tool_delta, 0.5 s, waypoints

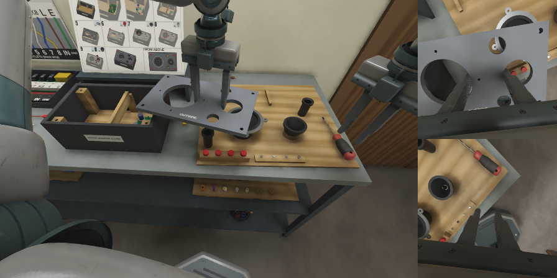R 350 345 304, -1 100 0, 50 0 -87, 32. L 1 343 431, -1 100 0, 94 1 -34, 69. Base. Camera 1322, -1 77 64, 100 1 0

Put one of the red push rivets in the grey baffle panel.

R495497498499501500500 L499495499499500500490 B439614605
